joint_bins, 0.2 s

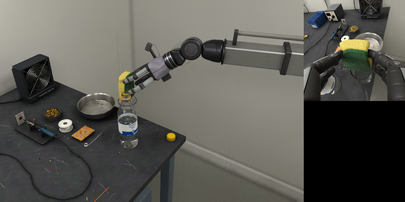R joints -65 160 158 16 -36 85, 442 918 175, 20 80 -56, 90 -37 -21, 39, tips 18 -26 147, 18 30 148, -18 49 146, -18 -49 147. Torso joints 843. Camera -490 1025 745, 81 -15 -57, -19 -98 0

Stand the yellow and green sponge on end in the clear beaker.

128 128 128 128 128 128 49 128 128 128 128 128 128 128 128 128 128 128 128 111
